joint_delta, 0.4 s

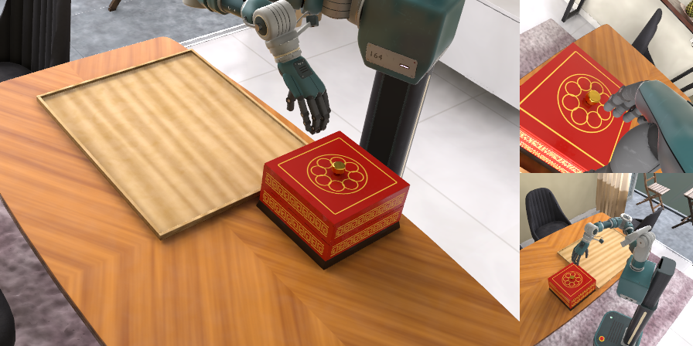R joints 91 56 -77 122 105 -64 -8, 417 -47 977, -2 3 -100, 25 97 2, 78, tips 15 0 124, 21 93 125, 4 93 125, -12 94 121, -28 94 107. Torso joints 588. Base. Camera 1622 486 1909, -68 -35 -65, -53 84 9

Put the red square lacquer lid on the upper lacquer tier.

R495517505500511492482501t500500500i500500500m500500500r500500500l500501500 B500500500
